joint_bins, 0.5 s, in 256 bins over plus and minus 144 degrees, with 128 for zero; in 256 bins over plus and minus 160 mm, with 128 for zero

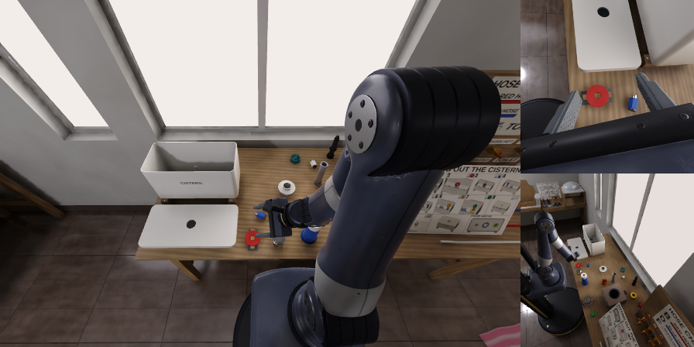R joints -4 24 137 92 39 -5, 311 160 191, 23 65 -73, 92 9 37, 79. Torso joints 532. Base. Camera 17 154 802, 63 0 -77, 0 -100 0

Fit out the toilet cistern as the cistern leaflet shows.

115 139 125 155 119 136 183 128 128 128 128
